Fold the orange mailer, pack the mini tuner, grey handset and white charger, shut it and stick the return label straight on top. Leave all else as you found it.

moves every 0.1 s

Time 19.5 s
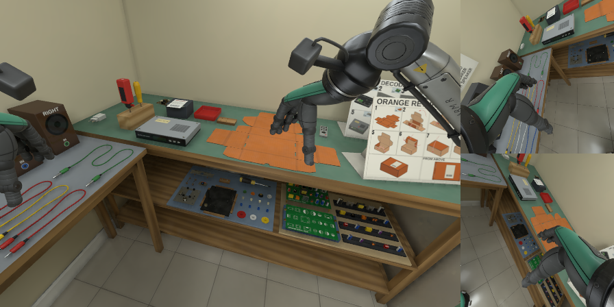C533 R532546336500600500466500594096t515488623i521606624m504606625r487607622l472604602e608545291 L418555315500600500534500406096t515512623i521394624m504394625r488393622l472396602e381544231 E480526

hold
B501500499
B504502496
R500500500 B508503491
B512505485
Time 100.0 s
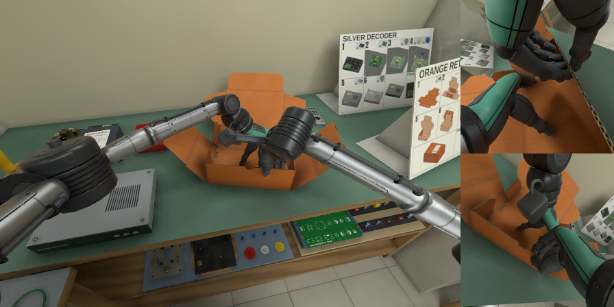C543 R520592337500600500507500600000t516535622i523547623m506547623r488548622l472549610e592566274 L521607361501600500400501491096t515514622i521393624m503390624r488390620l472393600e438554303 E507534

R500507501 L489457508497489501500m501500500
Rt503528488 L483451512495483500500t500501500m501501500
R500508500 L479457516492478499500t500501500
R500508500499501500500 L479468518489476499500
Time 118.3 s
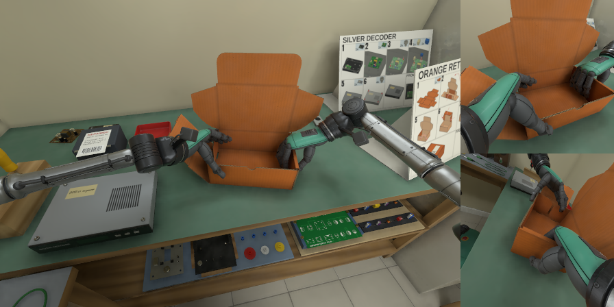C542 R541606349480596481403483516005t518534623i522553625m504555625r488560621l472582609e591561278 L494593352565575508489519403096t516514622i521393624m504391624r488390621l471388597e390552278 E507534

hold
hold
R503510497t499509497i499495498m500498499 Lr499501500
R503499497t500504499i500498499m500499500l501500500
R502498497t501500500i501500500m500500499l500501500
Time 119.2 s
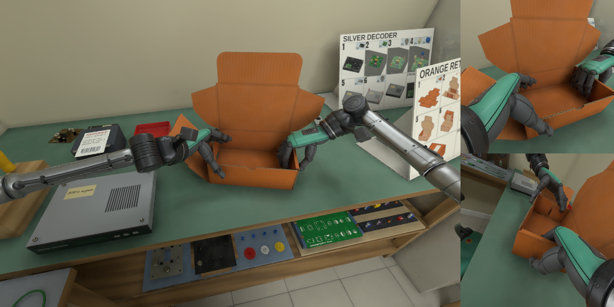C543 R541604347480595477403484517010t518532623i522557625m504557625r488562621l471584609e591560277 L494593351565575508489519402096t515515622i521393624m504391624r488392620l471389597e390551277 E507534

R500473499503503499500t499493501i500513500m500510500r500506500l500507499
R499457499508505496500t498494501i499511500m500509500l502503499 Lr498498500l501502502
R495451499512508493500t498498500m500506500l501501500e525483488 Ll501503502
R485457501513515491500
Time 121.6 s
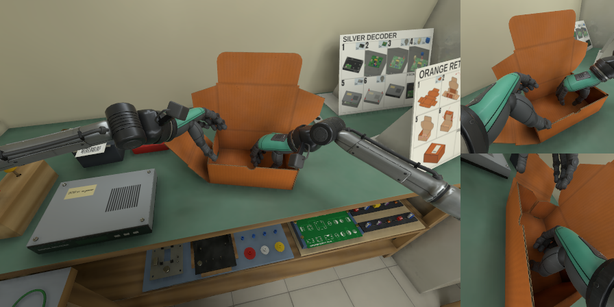C543 R522606352489599508420487558027t515526624i521569625m504568625r488569621l472571609e599563270 L488575351555583511478527406081t515503624i521409625m504406625r488405622l472406607e386541276 E507534

L469485530516511521500t500495500m500504500r500504500l500502501
Rt499498501 L469491536517511521500t500494500
L477495538517511519500t500497500m500501500
L489499539515510516500t500494500i500504500m500502500r500501500
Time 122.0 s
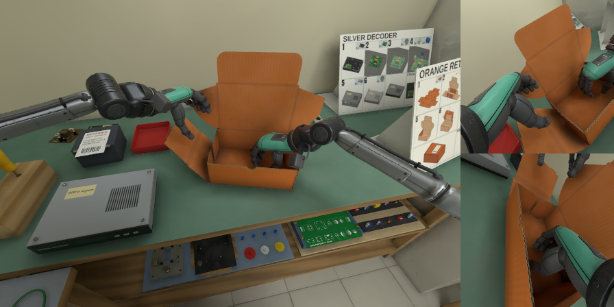C543 R522606352489599508420487558028t515526625i521569625m504568625r488569621l472571609e599563270 L476571364533591525455538419073t515498624i521410625m504410625r487409622l472408608e386537276 E507534

L500504539511507512500t500499500i500501500m500501500
Rt500498500 L508507538507504507500t500499500i500499500
L502500521503505503500i500498500
L487488492501512501500
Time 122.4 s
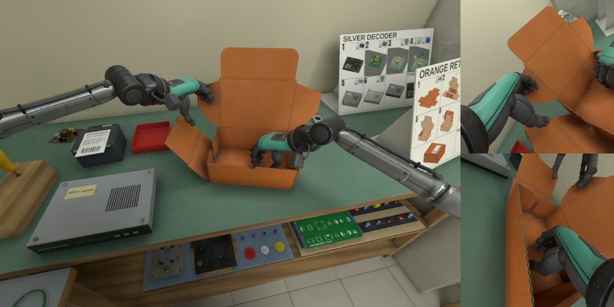C543 R522606352489599508420487558028t515526624i521569625m504568625r488569621l472571609e599563270 L476572377524592532444540427070t515496624i521411625m504411625r488412622l472408608e392537284 E507534

L471480472500518500500
L463482468500522499500r500499500
Rt499497500 L458490475500525499500
L454498484500529499500
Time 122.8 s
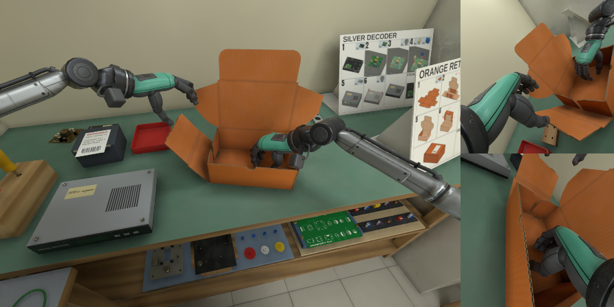C543 R522606352489599508420486558028t515526624i521569625m504568625r488569621l472571609e599563270 L463565366532591525426540446070t515496624i521411625m504411625r487410622l472408608e384536274 E507534

Rt500497501 L450504490500531498500e499505498
L448509493500532497500e507507510
L452516495500531496500e515510520
L463527497500528494500
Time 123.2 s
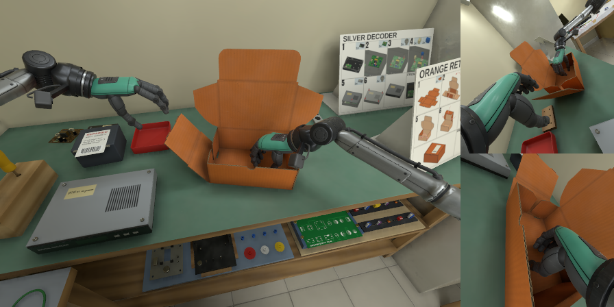C543 R522606352489599508420486558028t515526624i521569625m504568625r488569621l472571609e599563270 L443568362542590510412543481070t515496624i521411625m504411625r487410622l472408608e386540276 E507534

L478534499500521491500
L496539499500511490500
L509540498500504489500e513531505
L514540498499501489500e514536501
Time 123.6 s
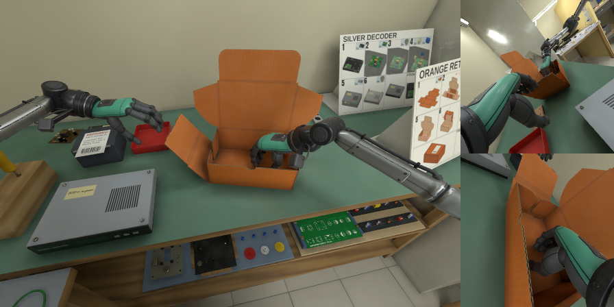C543 R522606352489599508420486558028t515525624i521569625m504568625r488569621l472571609e599563270 L440582361555583502417555498070t515496624i521411625m504411625r487410622l472408608e393549282 E507534

Rt499497501 L513535498499500490500e513532501
L508520500
hold
L500500501500500500500
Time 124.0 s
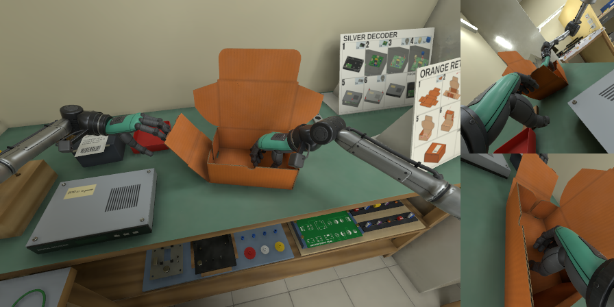C543 R522606352489599508420487558028t515525625i521569625m504568625r488569621l472571609e599563270 L444591361563578502422563498070t515496624i521411625m504411625r487410622l472408608e397557282 E507534

hold
Rt499497500
hold
L500500501
hold
L500500502
hold
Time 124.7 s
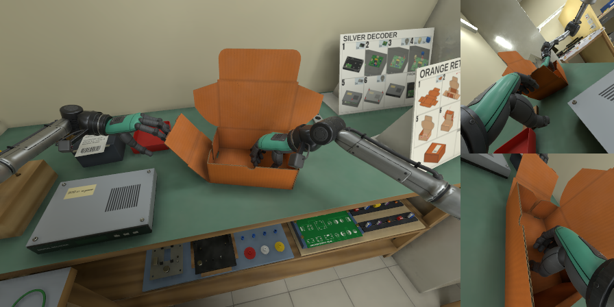C543 R522606352489599508420486558028t515525624i521569625m504568625r488569621l472571609e599563270 L444591361563578502422563498070t515496624i521411625m504411625r487410622l472408608e397557282 E507534

L501500501
hold
hold
L512496501500500495500e504508499
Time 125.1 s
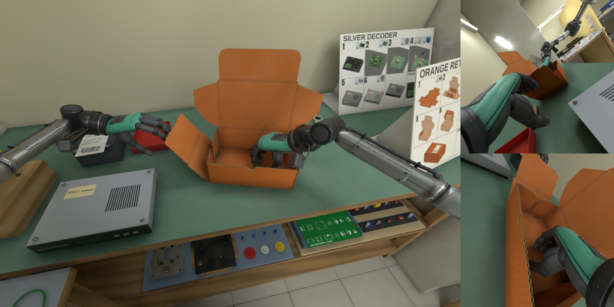C543 R522606352489599508420486558028t515525624i521569625m504568625r488569621l472571609e599563270 L444591361563578502422563498070t515496624i521411625m504411625r487410622l472408608e397557282 E507534

L525492501500499491500e507516497
L535488499500499490500e508520495
Rt499497501 L537484497500500492500e507519495
L539484496500500493500
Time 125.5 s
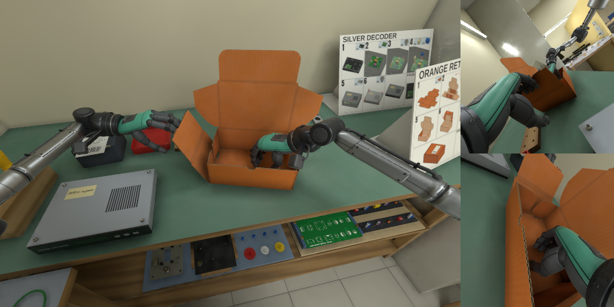C543 R522606352489599508420486558028t515525624i521569625m504568625r488569621l472571609e599563270 L454587361570571502429571498070t515496624i521411625m504411625r487410622l472408608e400564281 E507534

L541487496500500495500
L543492496500500496500
L543498496
L541507496500500501500
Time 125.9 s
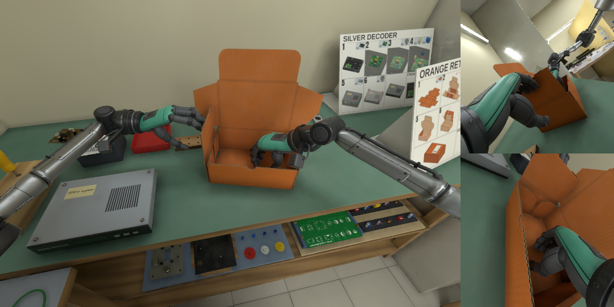C543 R522606352489599508420486558028t515525624i521569625m504568625r488569621l472571609e599563270 L474582358575566502434575498070t515496624i521411625m504411625r487410622l472408608e403568281 E507534

Rt500497501 L539513496500500504500e508504504
L536514497500500510500
L530511498500500515500
L518506500500499512500
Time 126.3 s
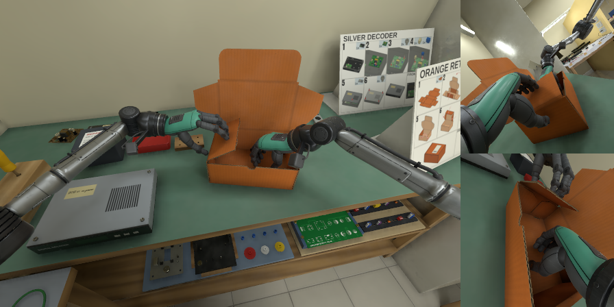C543 R522606352489599508420487558028t515525625i521569625m504568625r488569621l472571609e599563270 L488587357567575502425567498070t515496624i521411625m504411625r487410622l472408608e406567283 E507534

hold
L501501501m500499501
hold
hold
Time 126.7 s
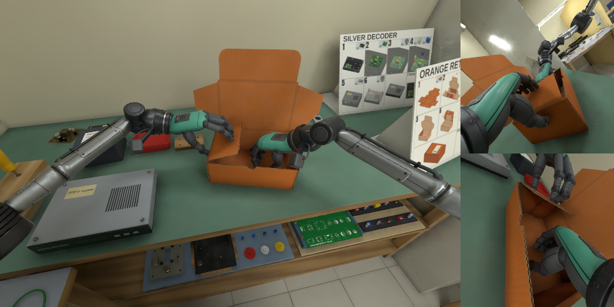C543 R522606352489599508420487558028t515525625i521569625m504568625r488569621l472571609e599563270 L489587357563578503423563498071t515497624i521411625m504410625r487410622l472408608e405567284 E507534

L501503501499500506500i500505500m500505500r500505500l500507501
L501505501499500512500
L502507501500500516500r500505500l500506500
L502508501500500516500i500505500m500505500r500505500l500504500
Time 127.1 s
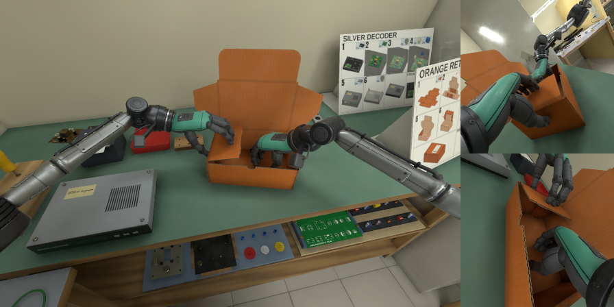C543 R522606352489599508420486558028t515526625i521569625m504568625r488569621l472571609e599563270 L489589357553585502415553497068t515496624i521414625m504412625r488414622l473415609e405563286 E507534

L501509501499500514500i500505500m500505500r500505500l500505500
L501510501499500513500i500505500m500505500r500505500l500505500
Rt499496500 L501512501500500512500i500505500m500505500r500505500l500505500
L500513501500501511500t500492500i500503500m500502499r500502500l500499500
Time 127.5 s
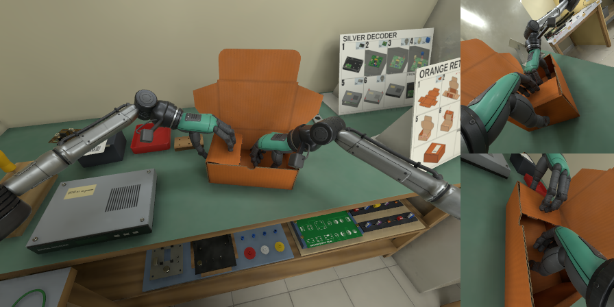C543 R522606352489599508420486558028t515526625i521569625m504568625r488569621l472571609e599563270 L489592357538593501407538497064t515496624i521418625m504416626r488420622l473421609e406560289 E507534

L499514501497502508500
L498513502494503506500t500491500i500503500m500501500r500501500l500499500
L498513502493503504500t500493500i500505500m500503500r500501500l500503500
L498511502493503503500t500494500i500505500m500504500l500505500
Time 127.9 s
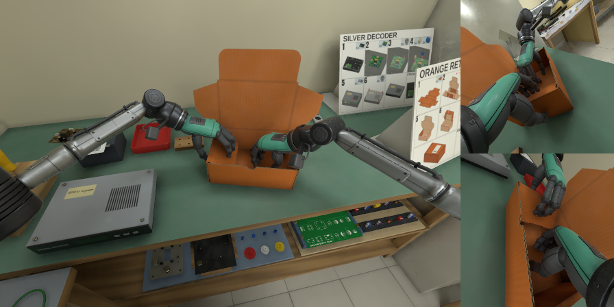C543 R522606352489599508420486558028t515525624i521569625m504568625r488569621l472571609e599563270 L488598357527596494404527498051t515486624i521422626m504418625r487421621l473421609e410559291 E507534

L497511501493503502500t500495500i500506500m500505500l500505500
Rt500496501 L497510502493504502500t500495499i500506499m500505500l500505500e512496508
L497509502493504502500t500495499i500506499m500505500l500504500
L498506502493503502500t500494499i500506499m500505500r500501500l500501500
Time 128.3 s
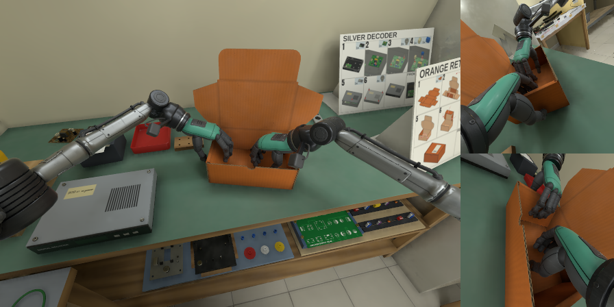C543 R521606352489599508420486558028t515525624i521569625m504568625r488569621l472571609e599563270 L487601357525596485403525500040t516480624i521427625m504424625r488422622l473426609e415558295 E507534

L498505502493503503500t500494500i500506500m500504500r500501500
L499503502494503505500t500494499i500506499m500504499r500501500l500501500
L499502501496502506500t500493499i500507499m500504499r500501500l500501500
L499502501499500507500t500493499i500508499m500505500r500502500
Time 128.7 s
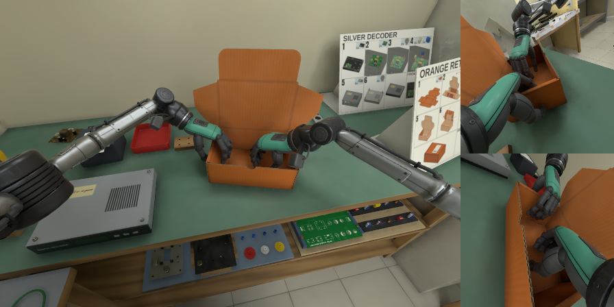C543 R521606352489599508420486558028t515525624i521569625m504568625r488569621l472571609e599563270 L486603357518595475402520502028t515474623i521432625m504429624r488423622l473427609e420556298 E507534

Rt499496502 L499502501500500508500t501492499m500504500
L499502500500500508500t501492498i500508499m500505500r500502500
L499503500500500508500t501490498i500510498m500506499r500502500
L498504501500500509500t501489497i500511498m500507499r500502500
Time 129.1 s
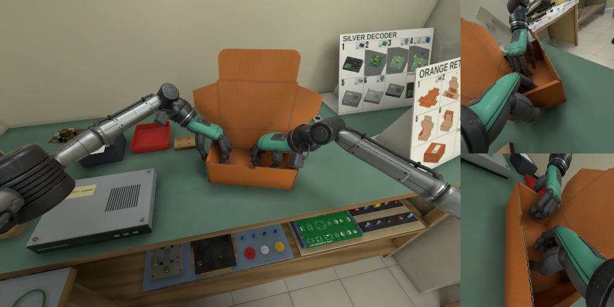C543 R521606352489599508420486558028t515526625i521569625m504568625r488569621l472571609e599563270 L485602357510596475401511502024t515471623i521433625m504431625r488425622l473427609e421554299 E507534

L498505501500500510500t501488496i500511497m500507498r500502500
Rt499495500 L498505501500500510500t501487496i499511497r500503500
L498506500500500509500t501486496i499512497l500501500
Rt499494500 L497506500500500508500t502484495m500507498r500503499
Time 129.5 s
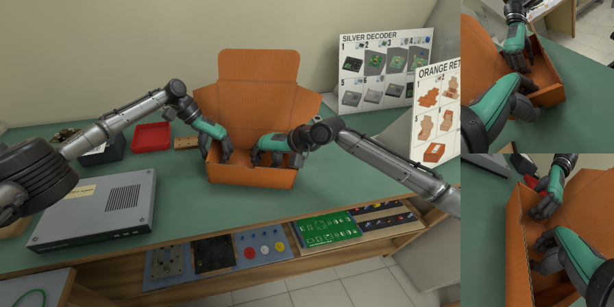C543 R521606352489599508420486558027t515526624i521569625m504568625r488569621l472571609e599563270 L485602357498597476400498502023t515471623i521435625m504432625r488428622l473427609e423552300 E507534

L497506501500500506500t502483495r500503499
R500507500 Lt503482494i500512497
Rt499494501 Lt503480493m500508498l500501500
Lt503479492i499513496
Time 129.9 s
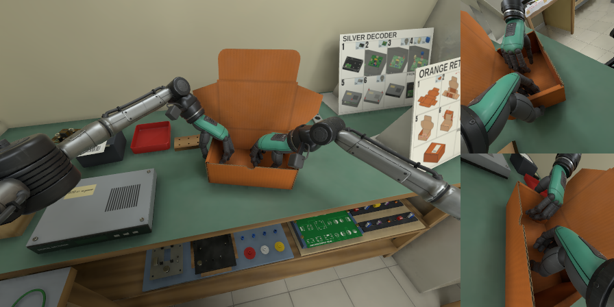C543 R521606352489599508420486558028t515526624i521569625m504568625r488569621l472571609e599563270 L486602357494597476400495502022t515471623i521436625m504432624r488430621l473428609e424551301 E507534

hold
Lt503478492i499514496m500508498r500502500l500501500
L497506500500500497500t504477491m500509498
Rt500494501 L499505500499500490500t504476491
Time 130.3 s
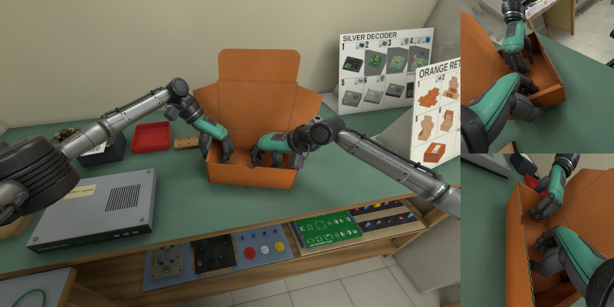C543 R521606352489599508420486558028t515526624i521569625m504568625r488569621l472571609e599563270 L486602357498597476400498503021t515471623i521436625m504433624r488430621l473429609e424552301 E507534

L498503501499500484500t504474490i500515495r500502500l499501500
L498502501499500481500
L497501501499500480500t504473489i499516494m500509497r500503500l500502500
L497500500499499481500
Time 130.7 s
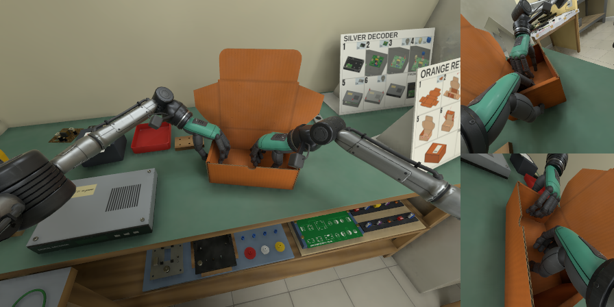C543 R522606352489599508420486558029t514524624i521569625m504568625r488569621l472571609e599563270 L485602357519595475402520503017t516467622i521437625m504435625r488432621l472430609e421557297 E507534

L500499500500499486500t503472488i499520493m501511496r500504499l500502500e495507494
Rt500497501 L502499500500500492500t503472488r500504499l500502500
Rt500497501 L502500500500499499500t503471487
L503501500500498504500t503469486m500505498r500503500l500503500
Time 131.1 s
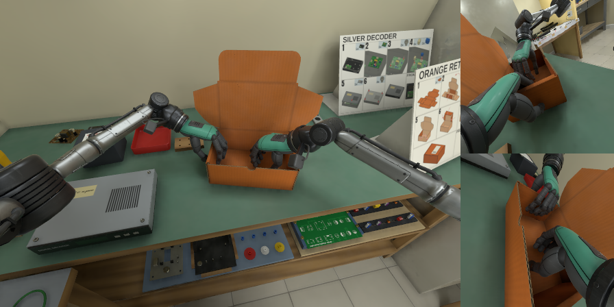C543 R522606352489599508420486558029t515525624i521569625m504568625r488569621l472571609e599563270 L485603357527593476404528503011t517467622i521442624m505440623r488437620l472431609e420559297 E507534

Rt500497501 L504501500500498507500
L504502500499499507500r500502500l500503500
L505502500499499508500r500502500l501503500
L505503500500499509500i499516493m500505498r500503500
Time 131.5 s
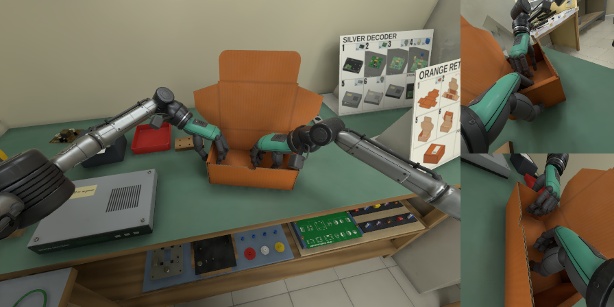C543 R522606352489599508420486558029t515525624i521569625m504568625r488569621l472571609e599563270 L485603357515596476401516502010t516465622i521442624m505440623r487438621l473434609e421556298 E507534

L505503500500500509500
Rt501497501 L504504500500500509500t503471486r501503499l499502500
L504504500500500510500
L504504500500500510500i498513494r500503499
